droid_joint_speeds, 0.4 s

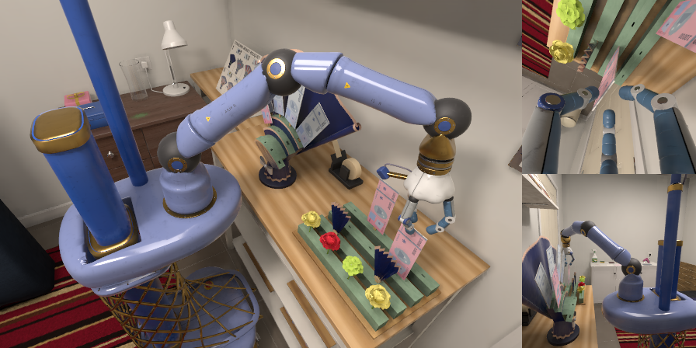R joints 22 46 -42 64 25 72 -59, 492 -437 239, -1 -17 -99, 100 0 -1, 32, tips 0 -23 146, 21 12 146, -21 12 146. Torso joints 593. Base. Camera -6 -645 754, 34 68 -65, 89 -46 -2

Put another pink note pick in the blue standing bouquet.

[-0.03, 0.05, -0.06, 0.03, 0.09, -0.05, -0.04, 0.86, 0.000, 0.013, 0.000, -0.011, -0.006, 0.000, 0.011, -0.007, 0.000, 0.001, 0.000, 0.000, 0.000]
